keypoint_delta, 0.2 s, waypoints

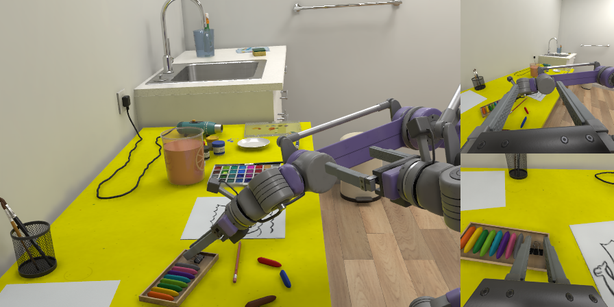R -119 561 1052, -73 64 24, 32 0 95, 25. L 186 307 854, -42 7 90, 90 -11 43, 80. Camera 588, -2 31 95, 100 7 0

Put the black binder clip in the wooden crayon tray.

R500498500498500494502500506
